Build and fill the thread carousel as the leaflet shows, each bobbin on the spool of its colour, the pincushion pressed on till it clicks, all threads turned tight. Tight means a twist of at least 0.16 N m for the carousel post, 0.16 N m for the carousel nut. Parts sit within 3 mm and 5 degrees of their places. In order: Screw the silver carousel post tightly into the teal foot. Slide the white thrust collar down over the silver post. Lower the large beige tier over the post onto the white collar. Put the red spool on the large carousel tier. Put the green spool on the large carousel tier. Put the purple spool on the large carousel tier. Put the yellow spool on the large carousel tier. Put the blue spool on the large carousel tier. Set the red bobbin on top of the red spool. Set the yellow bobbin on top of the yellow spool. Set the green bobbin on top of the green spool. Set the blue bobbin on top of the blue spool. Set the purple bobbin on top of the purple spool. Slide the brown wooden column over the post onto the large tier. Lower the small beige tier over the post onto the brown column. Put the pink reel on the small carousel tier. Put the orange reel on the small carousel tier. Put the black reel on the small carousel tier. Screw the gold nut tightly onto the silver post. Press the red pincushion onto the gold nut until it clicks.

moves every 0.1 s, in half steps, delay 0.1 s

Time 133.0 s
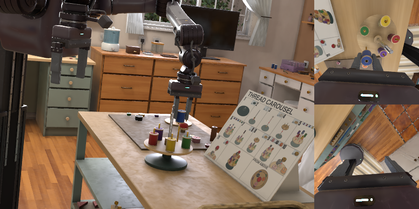C512 R454551525499600500468500405110e376463522 L534594638499600500402499478031e504497699

hold
hold
hold
hold
hold
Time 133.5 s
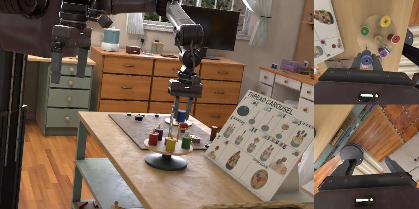C512 R454551525499600500468500405110e376463522 L534594638499600501402499478031e504496699

L494504499
L494508499
L496512499
L496516499
L494526499
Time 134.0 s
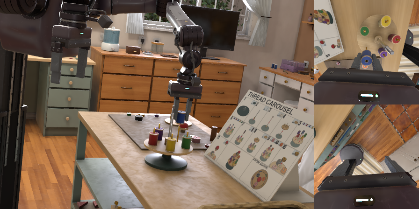C512 R454551525499600500468500405110e376463522 L535596638499600500402499478031e504497698

L494536499
L496546499
L494556499
L494550499
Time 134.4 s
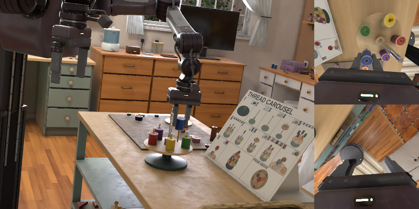C512 R454551525499600500468500405110e376463522 L534604638499600501402499478031e505502697

L494540499500500498510
L496526501
L496514499
L494506499
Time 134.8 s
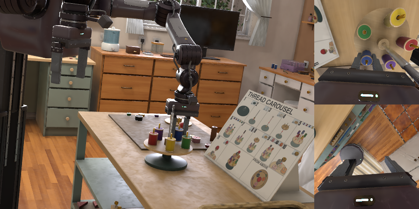C512 R454551525499600500468500405110e375463522 L535612638499600501402500478031e505506695

hold
hold
hold
hold
L494486499
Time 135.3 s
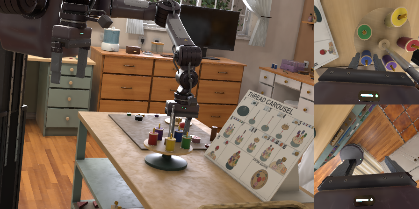C512 R455551525499600500468500405110e376463522 L534612638500600501402500478041e505506695

L496468499500500500497
L499444504500502500500
L507430514498504500500
L520440533496510501500
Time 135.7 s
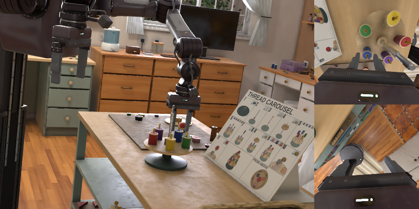C512 R454551525499600500468500405110e376463522 L536601640500600499402500480038e504500700

L536462554494518501500
L551486572490524498500
L557502581488526500500
L559510583488528500500
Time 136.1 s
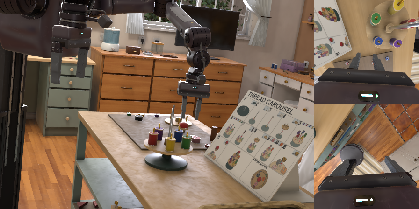C512 R454551525499600500468500405110e376463522 L547597654500600492400499497038e500497712

L559514583488528500500
L553524580487526502500
L546540573489524502500
L537560560492520500500
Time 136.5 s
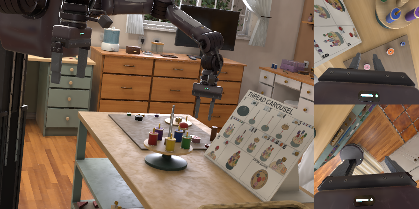C512 R454551525499600500468500405110e375463522 L560602672496599483401499517038e499500716

L527578550492518500500
L516580540494514501500
L507570526496510501500
L495548513
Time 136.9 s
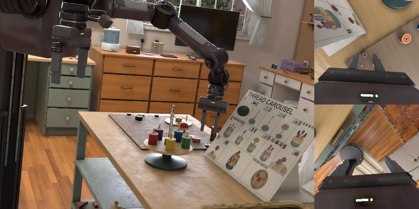C512 R455551525499600500468500405110e375463522 L567618681493597479404499528038e501510711

L489526506500502500500
L482512500500502502500
hold
hold
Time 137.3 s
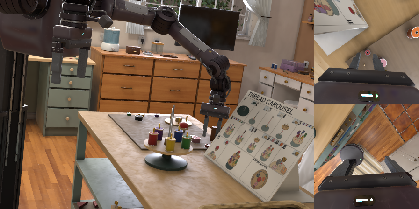C512 R455551525499600500468500405110e375464522 L569621683494597478404501528038e502513709

L468508487
L468510487
L469514490
L471518492
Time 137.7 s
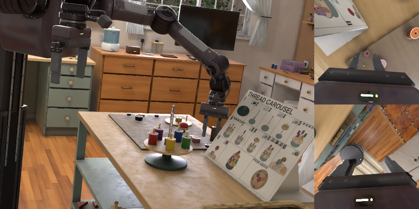C512 R454551525499600500468500405110e375463522 L568622682494597478404500528038e502513709

L471524492
L473530491
L473532491
L471530492499502504462
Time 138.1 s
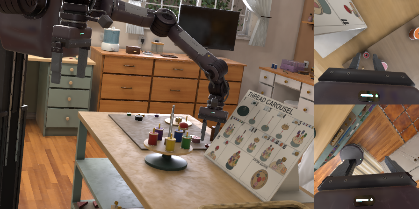C512 R455551525499600500468500405110e375463522 L568627682494597479404500528038e502516707

L471522492
L471514492
hold
L467508491
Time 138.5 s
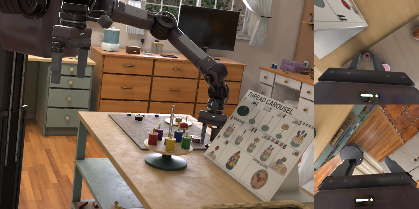C512 R455551525499600500468500405110e375463522 L568629682494597479404500528025e502518706

hold
hold
hold
hold
hold
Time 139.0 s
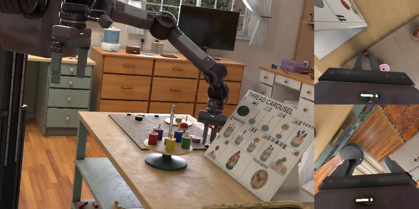C512 R454551525499600500468500405110e375463522 L568629682494597478404500528020e502518706

L471496492
L473478492
L473452491500498502500
L467434483500494502500
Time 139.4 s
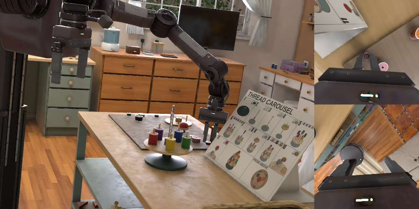C512 R455551525499600500468500405110e375463522 L568623682494597478404501527020e502513709

L455422472500490502500
L439422457501486504500
L430432443501478504500
L426446434500472502500
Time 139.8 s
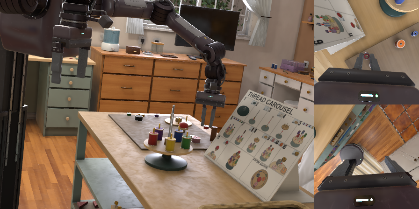C512 R455551525499600500468500405110e375464522 L559605674497597478401501515020e497503721

L426464434500468502500e496494511
L422476431500464502500e500496498
L421482427500462500500e504502493
R491500492 L421484425500462500500e506510491
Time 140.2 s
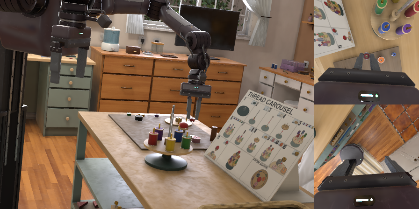C512 R454551525499600500468500405110e376463521 L543599659503597478401501488020e493501726

L419482424500462502500
L415484426500462502500
L417486424500462500500
L424490421502460500500
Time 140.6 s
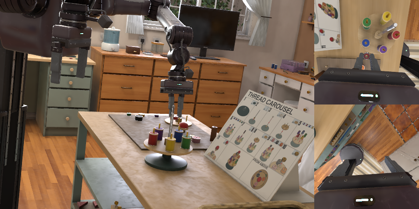C512 R454551525499600500468500405110e376463522 L526595643509597479408500461020e496502722

L433496417502462500500
L444502415500464500500e532506423
L461504423500468500500e524506429
L474506436500474500500e518510440
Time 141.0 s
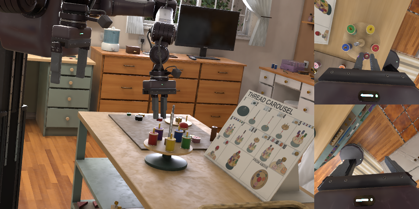C512 R454551525499600500468500405110e376463522 L515595626514597483422500438020e503503705

Re547474508 L482504458500484500500e509508467
L488504477500492500500
L492502490500496500500
L497498495
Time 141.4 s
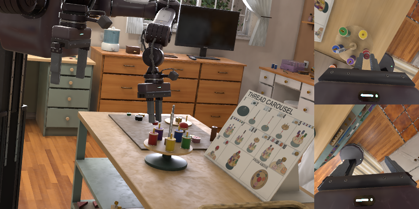C512 R454551525499600500468500405110e376463522 L512595620516597484427500431020e505504698

hold
hold
hold
hold
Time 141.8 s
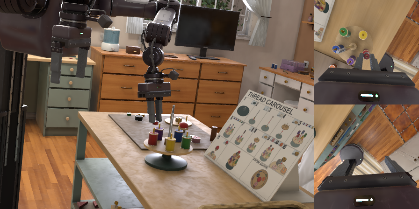C512 R454551525499600500468500405110e376463522 L513595619516597484427500431020e505504697

hold
L494504499
L494506501
L496510501
L496514499
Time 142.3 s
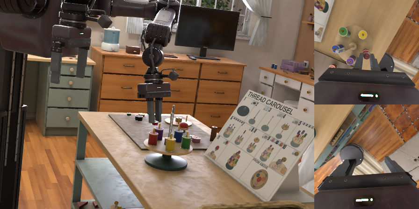C512 R454551525499600500468500405110e376463522 L512596620516597484427500431020e505504698

L494520499
L494524499
L496524499
L496520499500500500511
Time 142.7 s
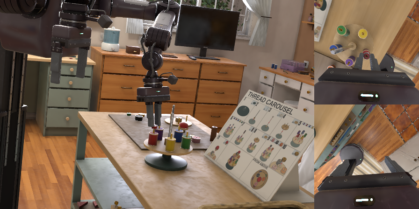C512 R454551525499600500468500405110e376463522 L512600620516597484427500431020e505507697

L495514497
L495510497
hold
hold
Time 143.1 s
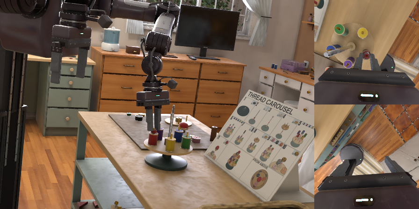C512 R454551525499600500468500405110e376463522 L512603620515597484427500431031e505508697

hold
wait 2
L498490502500500500507
L500478508
L507468524502500500500
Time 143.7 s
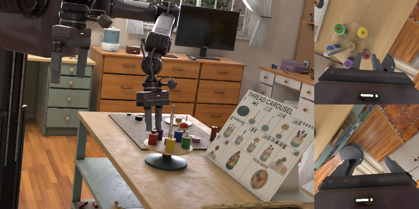C512 R454551525499600500468500405110e376463522 L513602621515597483427500431031e504507699

L516466542504500503500
L527476567505500505500
L536490585505500505500
L542502594505498505500e470494576
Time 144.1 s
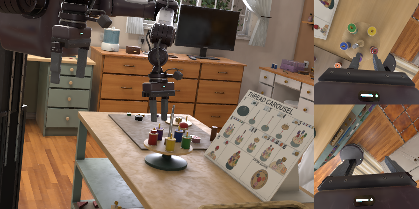C512 R454551525499600500468500405110e376463522 L518596632513598486427500432038e501503712

L542514596507498506500e470496565
L542526594507500506500
L541534592507500506500
L541538592505500503500
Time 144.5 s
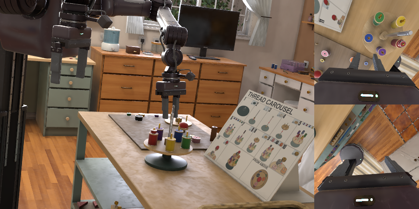C512 R454551525499600500468500405110e375463522 L529599654509599490427500431038e495504725

L538540593505500503500
L541540592505500505500
L541540592507500506500e502508500
L540542594507500504500
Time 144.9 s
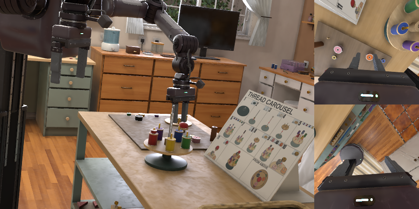C512 R454551525499600500468500405110e376463522 L538608674505600493427499431038e490506731

L541540592505500503500
L537540591505500505500
L535536589505500505500
L529532577505498503500
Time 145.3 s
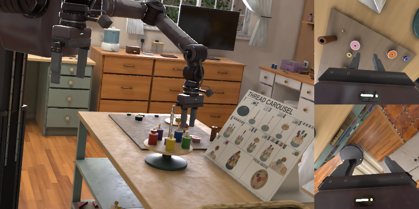C512 R454551525499600500468500405110e376463522 L548617695502600498427500432038e490509731

L521526559505498503500
L511516537
L502508519
L496502507
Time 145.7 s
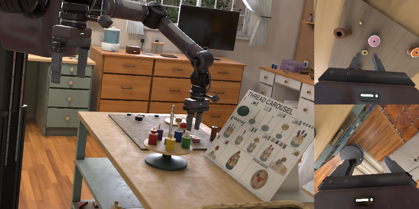C512 R455551525499600500468500405110e375463522 L554622706500600500427500431038e491510730

hold
hold
L492500500
L492502500
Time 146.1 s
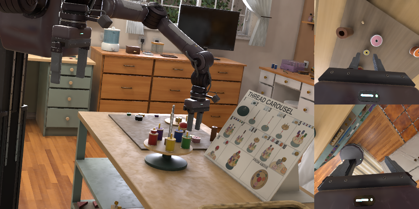C512 R454551525499600500468500405110e375463522 L554622707500600500427500431038e491510730

L494510501
L494520501
L492530500
L492534500500500500462
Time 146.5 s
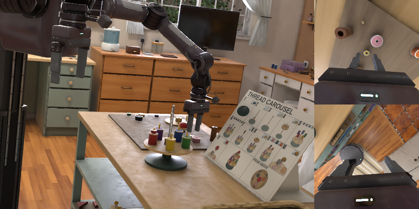C512 R454551525499600500468500405110e376463522 L554625707500600500427500431038e492512728

L492524500
L492512500
hold
L490502500
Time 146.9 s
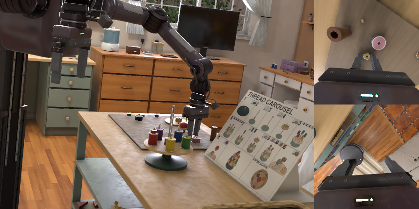C512 R455551525499600500468500405110e375463522 L554629707500600500427500431021e493514727

hold
hold
hold
hold
